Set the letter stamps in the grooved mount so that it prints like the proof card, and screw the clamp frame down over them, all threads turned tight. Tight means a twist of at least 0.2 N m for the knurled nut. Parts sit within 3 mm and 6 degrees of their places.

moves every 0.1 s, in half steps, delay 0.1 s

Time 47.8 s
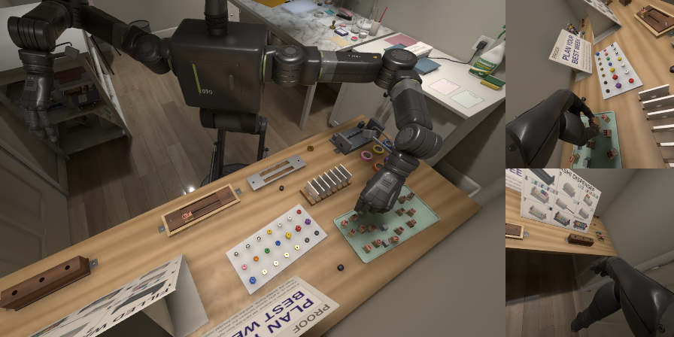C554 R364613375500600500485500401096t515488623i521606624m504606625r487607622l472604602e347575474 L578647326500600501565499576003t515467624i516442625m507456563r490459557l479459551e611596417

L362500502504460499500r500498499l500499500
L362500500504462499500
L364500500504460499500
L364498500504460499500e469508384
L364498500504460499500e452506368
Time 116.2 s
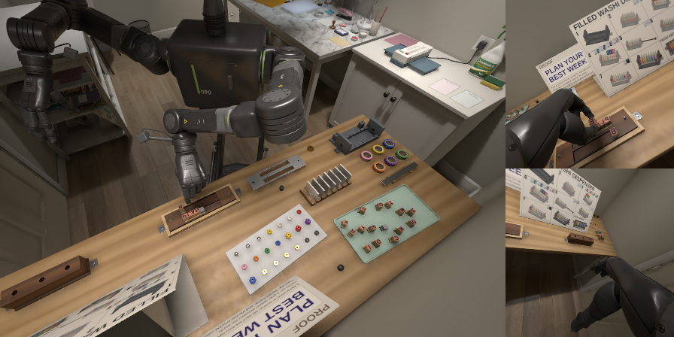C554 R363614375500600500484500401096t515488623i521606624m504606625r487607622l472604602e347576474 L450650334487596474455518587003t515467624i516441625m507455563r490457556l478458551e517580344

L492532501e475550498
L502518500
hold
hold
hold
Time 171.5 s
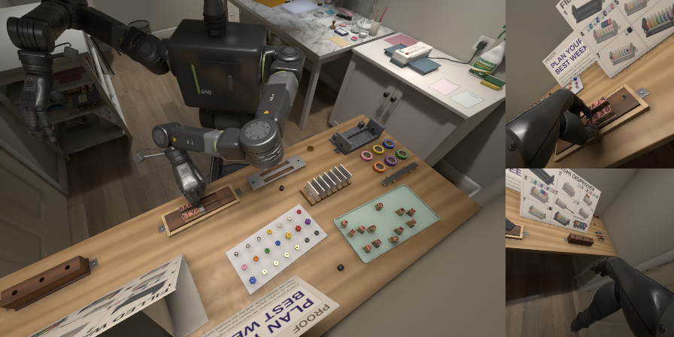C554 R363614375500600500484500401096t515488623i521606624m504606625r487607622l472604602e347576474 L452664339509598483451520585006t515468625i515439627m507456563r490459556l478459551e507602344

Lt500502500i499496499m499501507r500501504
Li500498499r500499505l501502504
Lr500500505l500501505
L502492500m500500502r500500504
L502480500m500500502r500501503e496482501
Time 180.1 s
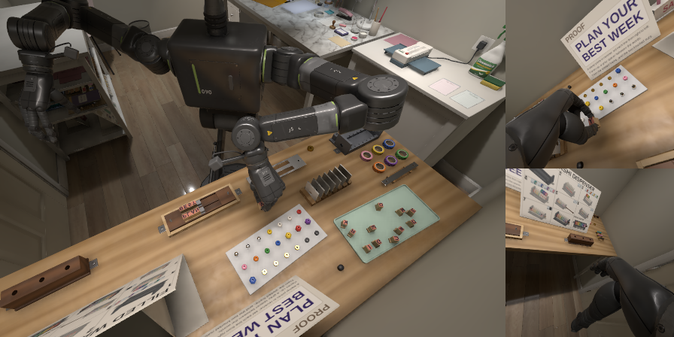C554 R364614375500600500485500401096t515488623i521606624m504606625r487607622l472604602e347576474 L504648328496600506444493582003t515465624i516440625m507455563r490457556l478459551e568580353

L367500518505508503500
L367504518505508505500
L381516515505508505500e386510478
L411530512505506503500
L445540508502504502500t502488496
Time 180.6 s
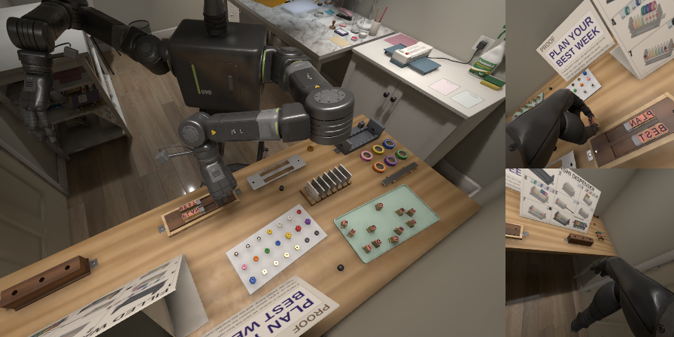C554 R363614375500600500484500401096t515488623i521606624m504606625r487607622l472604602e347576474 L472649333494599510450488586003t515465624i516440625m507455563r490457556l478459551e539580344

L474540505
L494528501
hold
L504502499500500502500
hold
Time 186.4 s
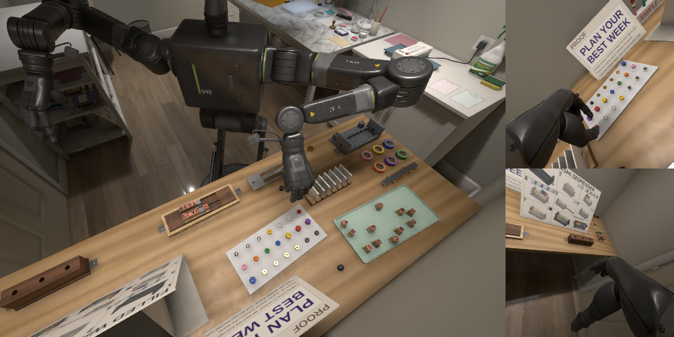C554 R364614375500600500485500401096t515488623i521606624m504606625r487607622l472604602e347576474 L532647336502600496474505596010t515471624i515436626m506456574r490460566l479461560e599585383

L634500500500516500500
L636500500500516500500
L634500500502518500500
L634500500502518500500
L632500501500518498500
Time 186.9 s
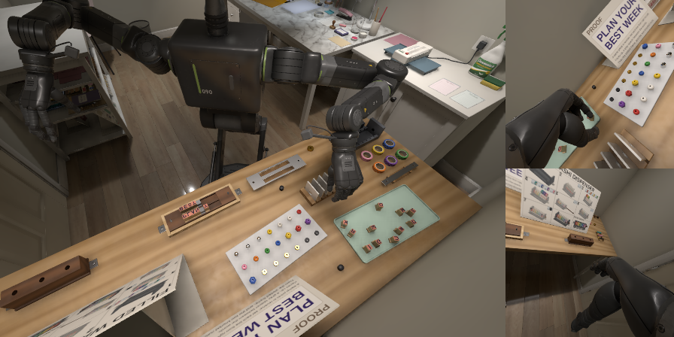C554 R364613375500600500485500401096t515488623i521606624m504606625r487607622l472604602e347576474 L560647336500600495487505599010t515471624i515436626m506456574r490460566l479461560e610608423

L634502498500516498500e487530565
L630512499500516500500e488524549
L628528499500516500500e491516528
L608546501500514500500e493512519
L577558500500510498500e496508511
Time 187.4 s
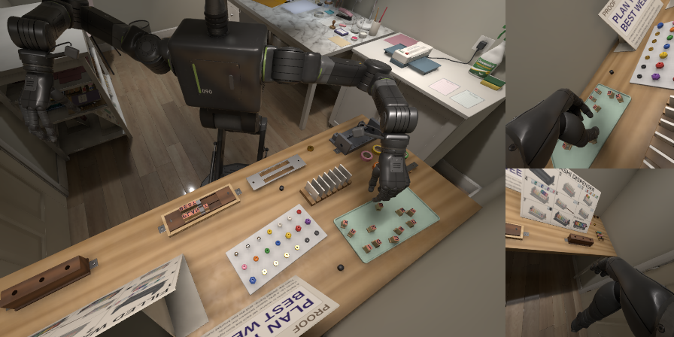C554 R364613375500600500484500401096t515488623i521606624m504606625r487607622l472604602e347576474 L592648337499600496500504600010t515471624i515436626m506456574r490460566l479461560e607615438

L542556499500506498500e497506507
L518546499e498504502
L504526497
L498512498
hold
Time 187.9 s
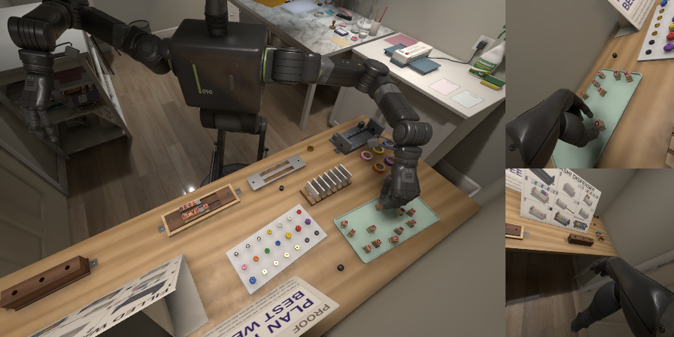C554 R364613375500600500485500401096t515488623i521606624m504606625r487607622l472604602e347576474 L606661337499600496507504600010t515471624i515436626m506456574r490460566l479461560e607616440

hold
L500498498
L500500498500502500500
L499510496502504500500
L497522496502504500500
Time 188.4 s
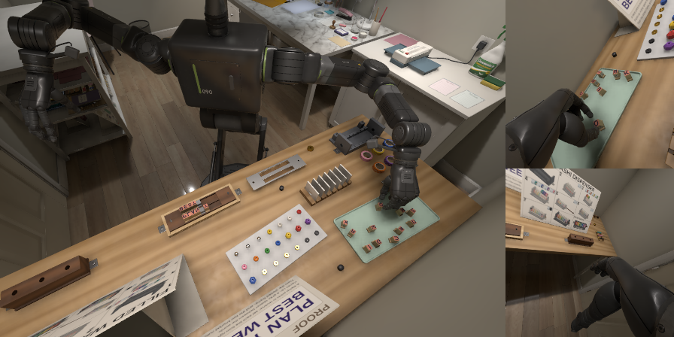C554 R364613375500600500485500401096t515488623i521606624m504606625r487607622l472604602e347576474 L606662337500600496507504600010t515471624i515436626m506456574r490460566l479461560e607616440

L497526496
L498520498500502500500
L500512498
L500504498
hold
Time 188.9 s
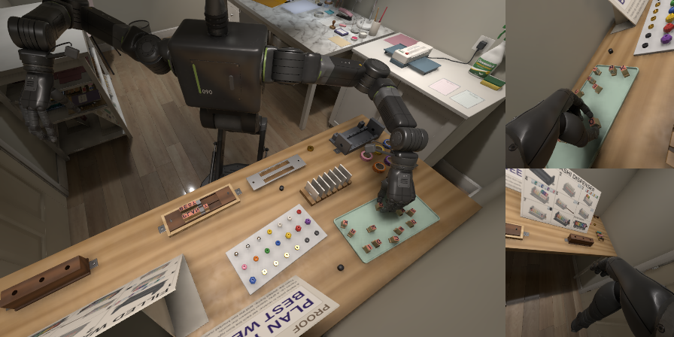C554 R364613375500600500485500401096t515488623i521606624m504606625r487607622l472604602e347576474 L606666337500600497509503600010t515471624i515436626m506456574r490460566l479461560e607616439

hold
hold
hold
L495498497
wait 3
Lt500497500i501505500
Lt500495500i501507500
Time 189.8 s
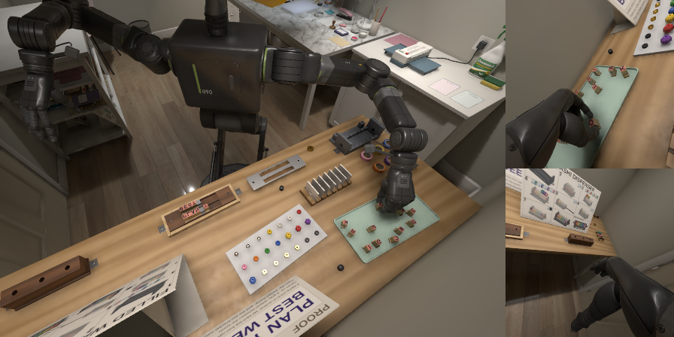C554 R364613375500600500485500401096t515488623i521606624m504606625r487607622l472604602e347576474 L605666336500600497509503600010t515471624i515436626m506456574r490460566l479461560e607616439

Lt500495500i501507500
Lt500495500i501507500
Lt500497499i500505498
Lt501493498i501509497m500500498r500500498l500500498
Lt501488496i502512495m500500497r500500497
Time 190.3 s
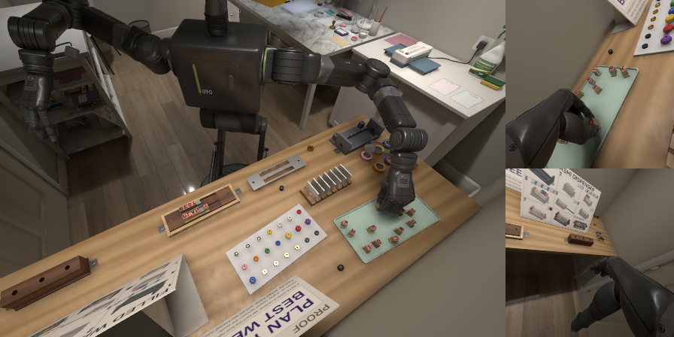C554 R364613375500600500485500401096t515488623i521606624m504606625r487607622l472604602e347576474 L605666336500600497509503600004t515468625i516442626m506456574r490460566l479461560e607616439

Ll501500497
Lt501486496i502513496m500500497r500500497l501500497
L498486498m500500497r500500497
L498470498m500500497r500500497l500500498e498504502
L494444499t502488496m500500497r500500497l500500498e499502504
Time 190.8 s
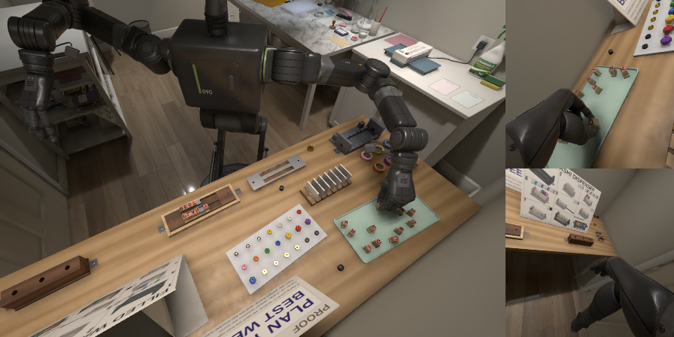C554 R364613375500600500485500401096t515488623i521606624m504606625r487607622l472604602e347576474 L605665336500600497509503600003t515467624i516442626m506456569r490460561l479461556e607615439

L484426499500498500500e500500500
L447420497502492500500m500500497r500499497l500499498e504488489
L408426496504488499500e507484481
L377450496506486499500e509482470
L365474496506484499500m500500497r499499499l500499498e510478455
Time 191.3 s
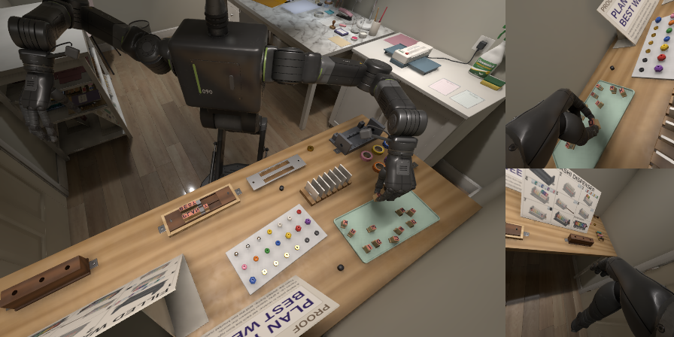C554 R364613375500600500485500401096t515488623i521606624m504606625r487607622l472604602e347576474 L594649336500600498504502600003t515467624i516443626m506456566r491460558l479460553e608614438

L361492494506482501500e514468441
L357498495506482501500e514456420
L361500496506482501500m500499499r500499499l500499499e508446399
L359500497506482501500
L359500497507482503500
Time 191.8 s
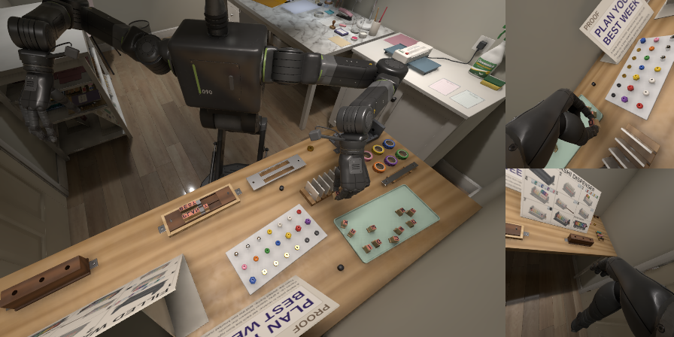C554 R364613375500600500485500401096t515488623i521606624m504606625r487607622l472604602e347576474 L564647336501600502491498600003t515467624i516443626m507456563r490459557l478459551e610606421

L357500495507482503500
L357500495505482503500e435412329
L359500495504482501500
L361498496504482501500
L359498497507482503500
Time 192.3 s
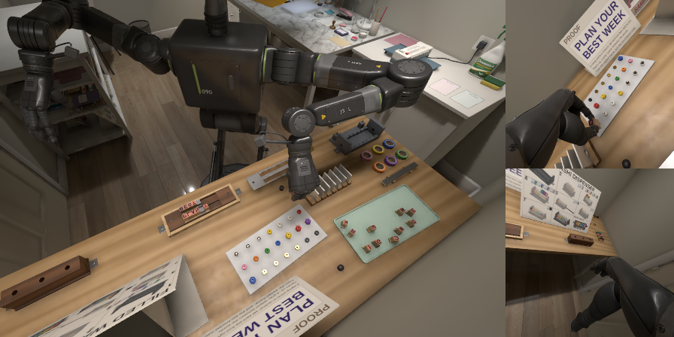C554 R364613375500600500485500401096t515488623i521606624m504606625r487607622l472604602e347576474 L528647335499600506476494597004t515467624i516443626m507455563r490458556l478458551e600586383

L359498497507482503500e355454370
L361500496505482503500e348464391
L361498496505482503500
L362500498505482503500
L360502499505484503500
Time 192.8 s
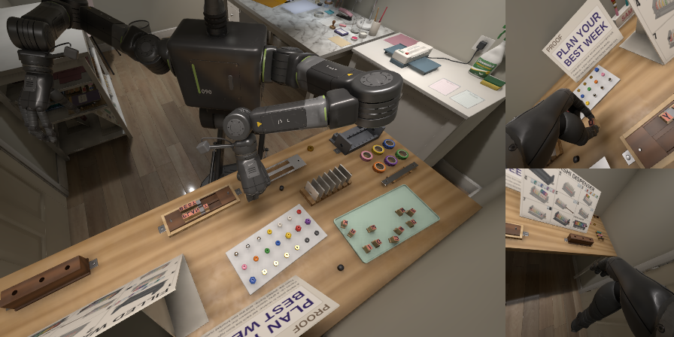C554 R364614375500600500484500401096t515488623i521606624m504606625r487607622l472604602e347576474 L497647335496599510463490592004t515467624i516443626m507455563r490458556l478458551e566576353

L366510500505484503500e355504459
L392522497505486503500
L424536497502490502500
L463538498
L488534500
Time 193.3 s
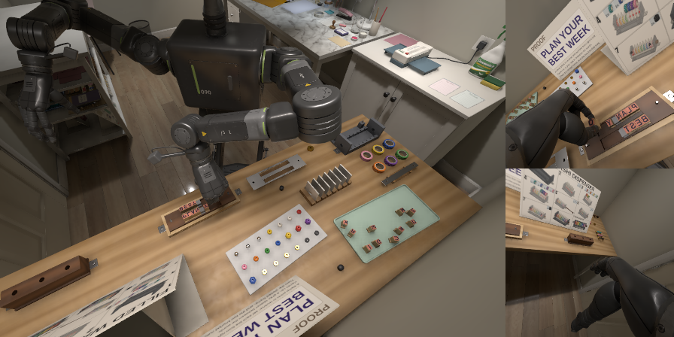C554 R363614375500600500484500401096t515488623i521606624m504606625r487607622l472604602e347576474 L468651335494599513452486586004t515467624i516443626m507455563r490458556l478458551e535579344

L502518500
L502506502500500502500
hold
L502498500
hold
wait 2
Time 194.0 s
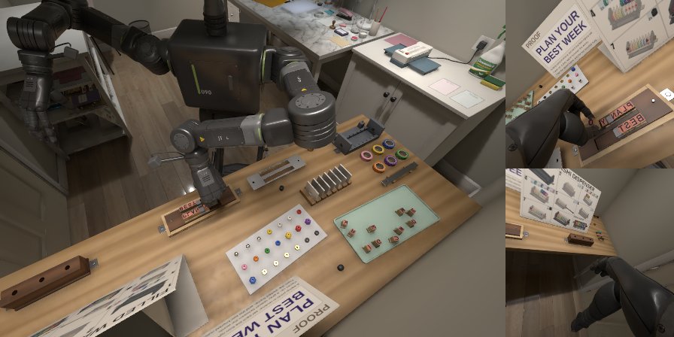C554 R363614375500600500485500401096t515488623i521606624m504606625r487607622l472604602e347576474 L466656335493599513451485586004t515467624i516443626m507455563r490458556l478458551e533582343

L504498501
L506498501
hold
hold
hold
L502512502498496498500
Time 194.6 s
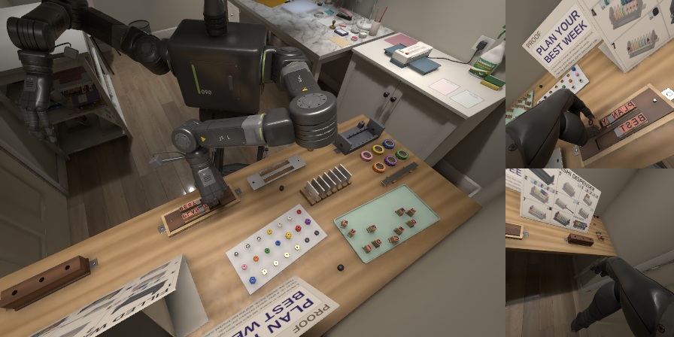C554 R364614375500600500485500401096t515488623i521606624m504606625r487607622l472604602e347576474 L467656335493599513451485586004t515467624i516443626m507455563r490458556l478458551e533582343

L503526504495494497500
L503532504
L502524500
L502516500
L502512500
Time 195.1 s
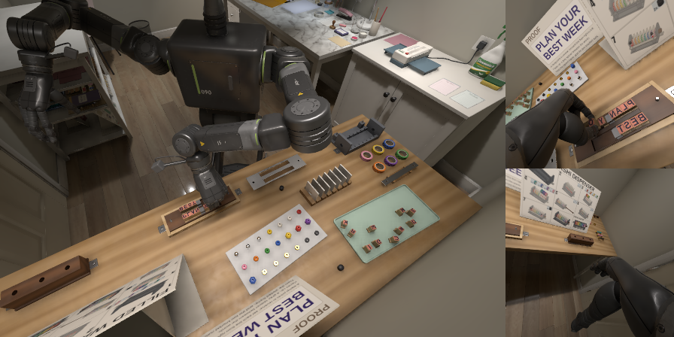C554 R363614375500600500485500401096t515488623i521606624m504606625r487607622l472604602e347576474 L467661335494599511449488585004t515467624i516443626m507455563r490458556l478458551e531584342

L502508500
L502506498
L502504498
L500504498498500498500
L494504503484500491500
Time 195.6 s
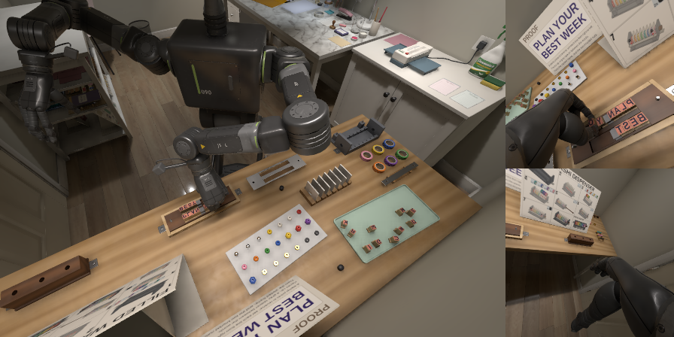C554 R364614375500600500485500401096t515488623i521606624m504606625r487607622l472604602e347576474 L467663335494599511449488585004t515467624i516443626m507455563r490458556l478458551e531586342

L489506508471500483500e426490505
L489504508473500485500e438492503
Le464494504
hold
hold
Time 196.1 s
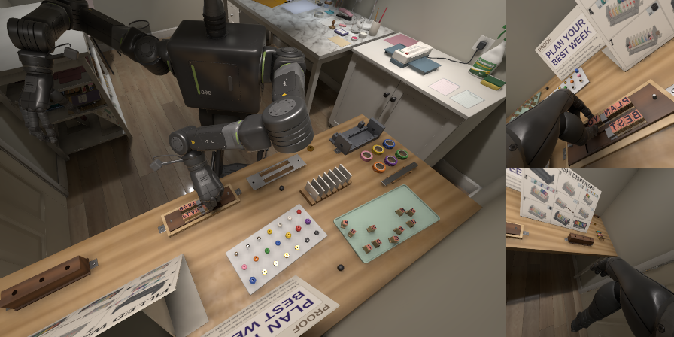C554 R363614375500600500485501401096t515488623i521606624m504606625r487607622l472604602e347577474 L466664335503600496449505586004t515467624i516443626m507455563r490458556l478458551e521585342

hold
hold
hold
L500498500
hold
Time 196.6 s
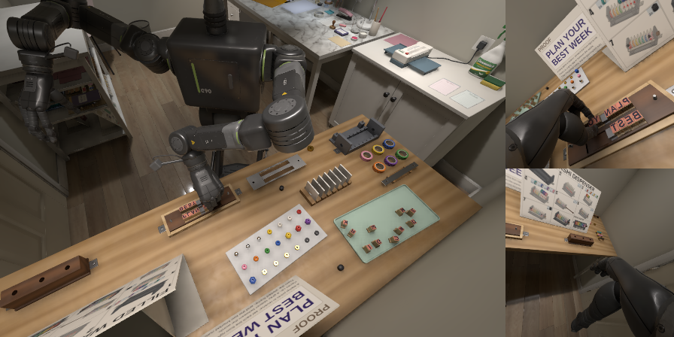C554 R364614375500600500485500401096t515488623i521606624m504606625r487607622l472604602e347575474 L466664335503600496448505586004t515467624i516443626m507455563r490458556l478458551e521585343

hold
Lt501494499i501506498r500499500
L500500500t501500500i500501500r500500499
Lt500501500i500499500r500501500
Lt500501500i500498500r500501500
Lt500502500
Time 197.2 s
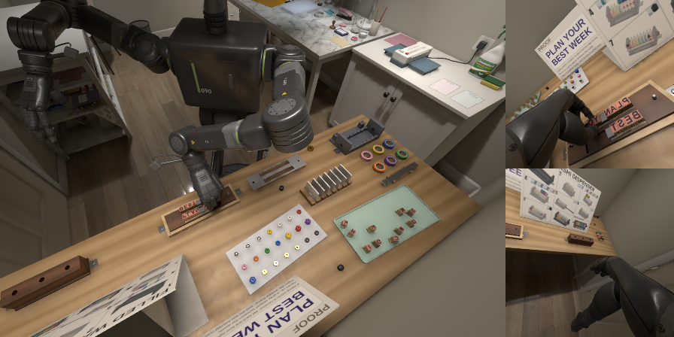C554 R364614375500600500485500401096t515488623i521606624m504606625r487607622l472604602e347575474 L465664335503600496448505586005t515468625i516441626m507455563r490458556l478458551e520585343

Lt500503500i499498500
Lt500505500i499493499m500502503r500501502l500502503
Lt500503500i499495499m500501503r500501506
Lt501500500m500501507r500501505l501502506
Lt501498500l500500504
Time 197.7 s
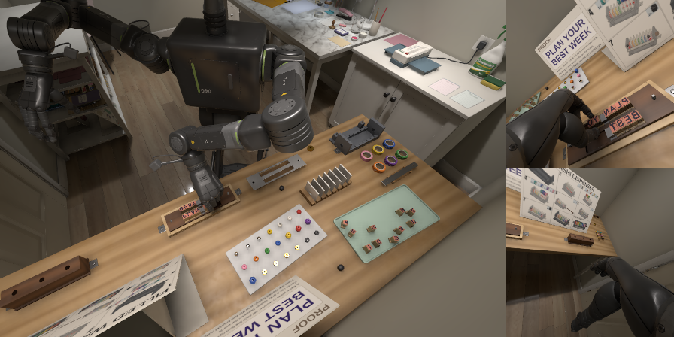C554 R363614375500600500484500401096t515488623i521606624m504606625r487607622l472604602e347575474 L465664335503600496448505586012t514473624i515436626m507456565r490460558l478460553e520585343

L502492500r500499504l501500502
L502480500t500499500i500501500m500500502l500500502
L506458499m500500502
L514438498500498500500r500500502
L539428493500492500500m499500502l500500501
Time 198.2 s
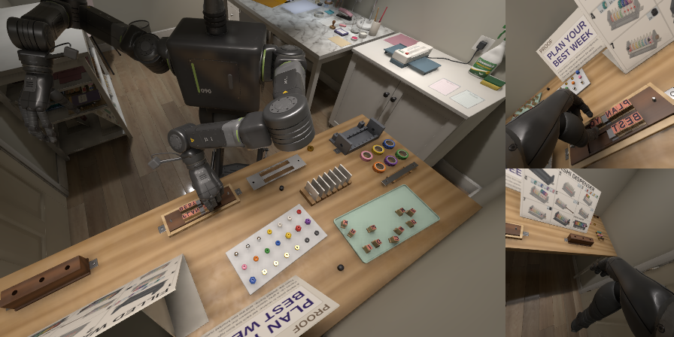C554 R363614375500600500485500401096t515488623i521606624m504606625r487607622l472604602e347575474 L465661335503600496448505586011t515471624i515435625m507457571r490459564l478460558e521583343

L575432487500484500500m499500502e571452510
L610448478500478500500m500500502e591436520
L626472475500474500500m500500502l501500501e600450523
L632488474500472500500e608476523
L632498476500472500500e612498525
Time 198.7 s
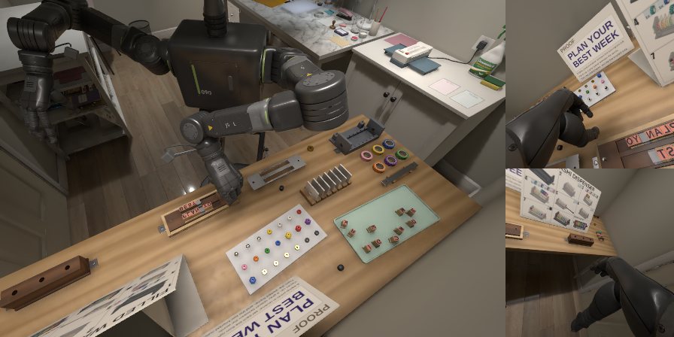C554 R364614375500600500485500401096t515488623i521606624m504606625r487607622l472604602e347576474 L484647332503600496438505578011t515471624i515435625m506457573r490459566l478460559e539571346

L634502474500474500500l500501501e614504533
L634500474502474500500e607506540
L632498474502472500500e604506546
L632498476500472498500e603516551
L634500476500472498500e599526555
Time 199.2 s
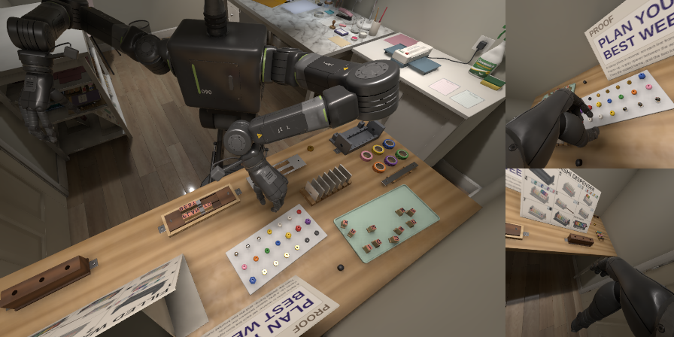C554 R364614375500600500485500401096t515488623i521606624m504606625r487607622l472604602e347576474 L515647326503600498422504562010t515471624i515435625m506457574r490459566l479461560e565571355

L634500474500472498500
L634500474500472500500
L632500474500474500500
L634500474500474500500e564526562
L632500474500472498500e553518558
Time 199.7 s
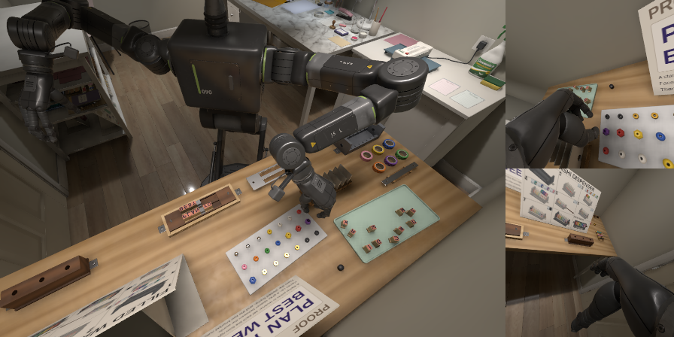C554 R364614375500600500485500401096t515488623i521606624m504606625r487607622l472604602e347576474 L547647320503600498410504543010t515471624i515435625m506457574r490459566l479461560e588578369

L632498474498472498500
L630500475500472498500
L630500475500474500500
L631500472500474500500
L632510474498474498500e518532521
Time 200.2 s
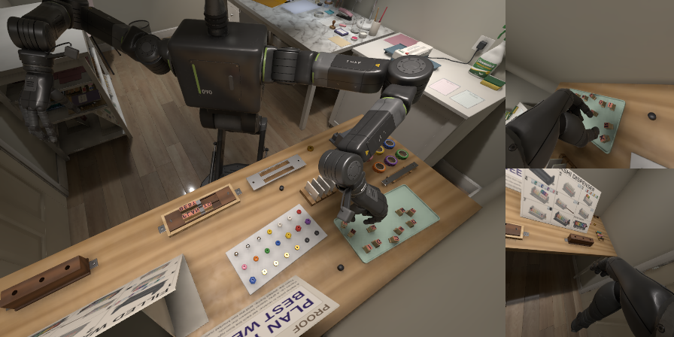C554 R364613375500600500485500401096t515488623i521606624m504606625r487607622l472604602e347576474 L578647315504600500403504522010t515471624i515435625m506457574r490459566l479461560e598584382

L626526475500474498500
L604546479500478498500
L574558483500484498500
L543558490498490498500
L517546495
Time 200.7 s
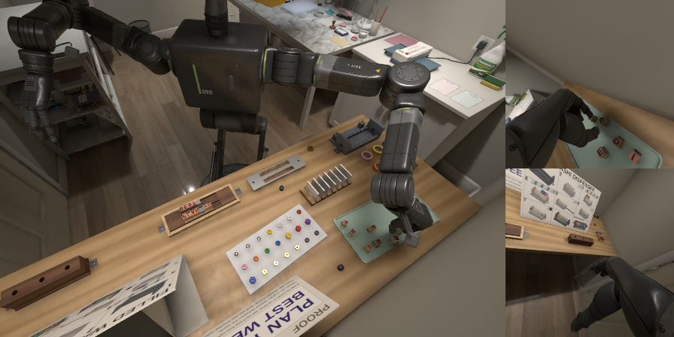C554 R364613375500600500485500401096t515488623i521606624m504606625r487607622l472604602e347576474 L605655310504600500400504503010t515471624i515435625m506457574r490459566l479461560e600590384

L502526498
L498512498
L498502498500500500500
hold
hold
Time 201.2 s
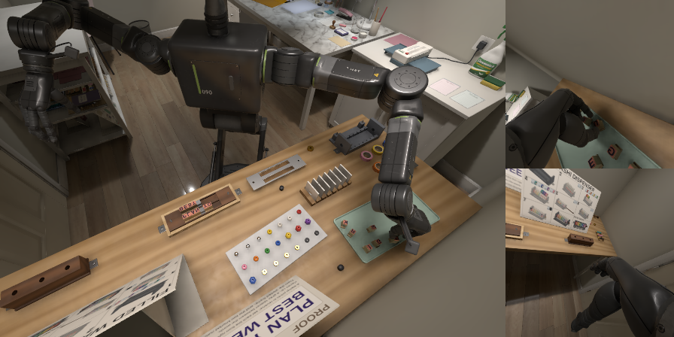C554 R364613375500600500485500401096t515488623i521606624m504606625r487607622l472604602e347576474 L608662309504600500400504501010t515471624i515435625m506457574r490459566l479461560e600591383

hold
hold
L498498498
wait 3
L500512498500502500500
L502524500500504500500
L502528500
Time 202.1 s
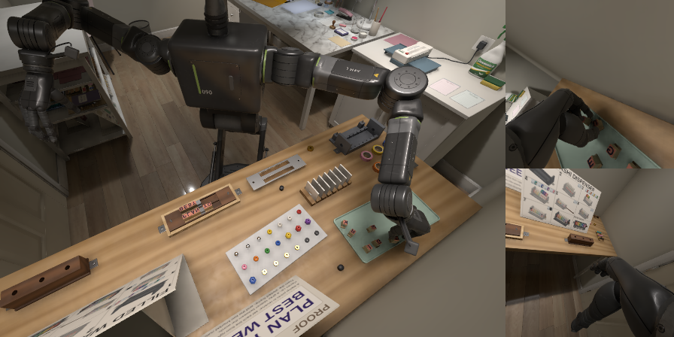C554 R364613375500600500485500401096t515488623i521606624m504606625r487607622l472604602e347576474 L607663309504600500400504502010t515471624i515435625m506457574r490459566l479461560e600591382

L500520500
L498512498
hold
L500500500
hold
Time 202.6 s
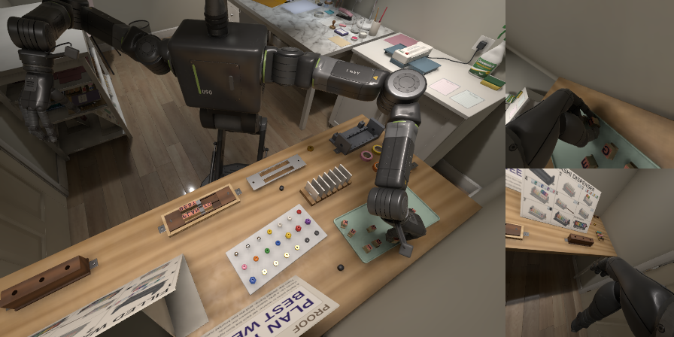C554 R364613375500600500485500401096t515488623i521606624m504606625r487607622l472604602e347576474 L608667309504600500400504503010t515471624i515435625m506457574r490459566l479461560e599593382

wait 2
Lt500497500i500503500
Lt500495500i501505500
Lt500495500i501505500
Lt500495500i501506500
Lt500497500i500504500
Lt500496498i500505498l500500499
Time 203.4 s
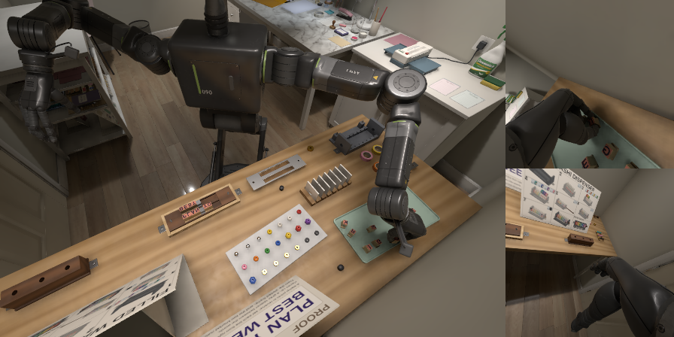C554 R364613375500600500485500401096t515488623i521606624m504606625r487607622l472604602e347576474 L608667309504600500400504503004t515467625i516439626m506457574r490459566l479461560e599593382

Lt501492497i501508497m500500497r500500498l500500498
Lt501488496i502511496r500500497l501500497
L500496498m500500497
L500484498m500500497r500500497l501499497
L498468498m500500497r500500497
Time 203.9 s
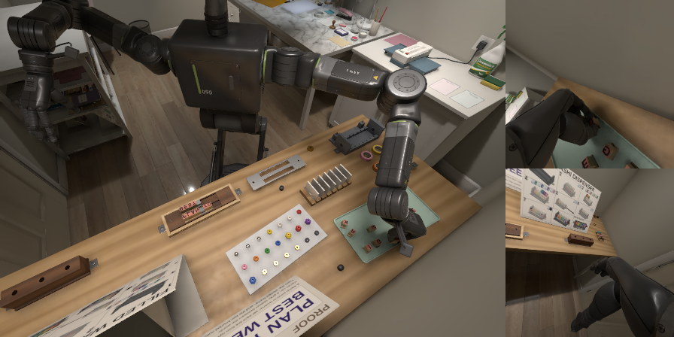C554 R364613375500600500485500401096t515488623i521606624m504606625r487607622l472604602e347576474 L608667309504600500400504503003t515466624i516441625m506456572r490459564l479461558e599593382

L492444501500506500500m500500497l501500498
L482426503500516500500m500500497r500500497l500500498
L451420511500544498500
L418428519499572496500m500500497r499500497l500500498
L392452523499592496500
